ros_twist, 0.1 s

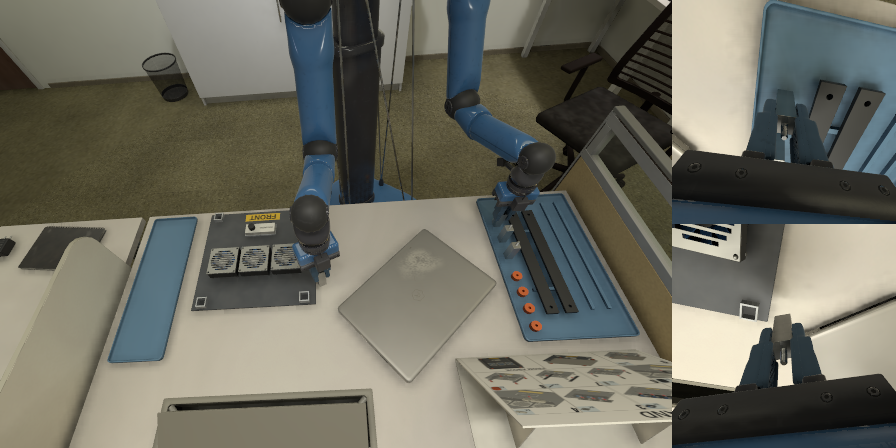R 461 -400 859, 9 -4 -100, 1 100 -4, 19. L 505 152 805, 0 0 -100, 39 92 0, 19. Base. Camera 820 -478 1598, -53 20 -83, 43 90 -6

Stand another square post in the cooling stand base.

right_twist: {linear: {x: 0.000, y: 0.000, z: 0.000}, angular: {x: 0.00, y: 0.00, z: 0.00}}
right_gripper: {position: 0.000}
left_twist: {linear: {x: -0.003, y: -0.001, z: 0.006}, angular: {x: 0.00, y: 0.00, z: 0.00}}
left_gripper: {position: 0.000}
cmd_vel: {linear: {x: 0.000, y: 0.000}, angular: {z: 0.00}}
